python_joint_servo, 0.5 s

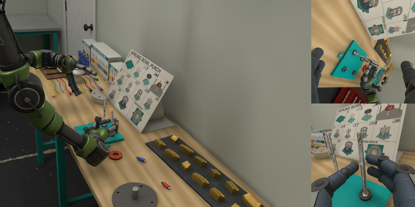R joints 6 8 37 95 -85 -45, 525 -59 84, 79 61 0, 61 -79 1, 12, tips 0 -16 145, 12 14 146, -12 14 146. L joints 28 -10 90 95 -77 83, 493 195 166, 49 -62 -61, 43 -43 79, 126, tips 0 75 145, 12 -74 147, -12 -74 147. Torso joints 835. Base. Camera 57 -1177 783, 47 77 -44, 87 -48 9
right.servo_j([0.097, 0.148, 0.645, 1.655, -1.480, -0.789])
right.gripper.move(0.012)
right.move_thumb(0.000, -0.016, 0.145)
right.move_index(0.012, 0.014, 0.146)
right.move_middle(-0.012, 0.014, 0.146)
left.servo_j([0.488, -0.167, 1.572, 1.653, -1.352, 1.443])
left.gripper.move(0.126)
left.move_thumb(0.000, 0.075, 0.145)
left.move_index(0.012, -0.074, 0.147)
left.move_middle(-0.012, -0.074, 0.147)
torso.move(0.835)
base.move(0.000, 0.000, 0.000)

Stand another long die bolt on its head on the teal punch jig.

right.gripper.move(0.025)
right.move_thumb(0.000, -0.021, 0.145)
right.move_index(0.012, 0.021, 0.146)
right.move_middle(-0.012, 0.020, 0.146)
